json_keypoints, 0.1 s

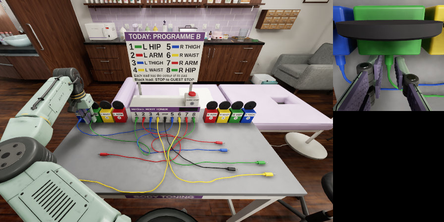R 737 409 55, 3 0 -100, -2 -100 0, 18. Base. Head 0 39. Camera 242 0 511, 78 0 -63, 0 -100 0
{"arm": {"points": [732.8, 408.3, 175.0, 737.0, 427.5, 55.1, 736.4, 389.6, 55.0]}, "base": [0.0, 0.0, 0.000], "head": [-0.001, 0.680]}

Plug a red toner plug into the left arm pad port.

{"arm": {"points": [723.7, 406.3, 188.4, 727.7, 425.3, 68.5, 727.4, 387.9, 68.4]}, "base": [0.1, 0.0, 0.000]}
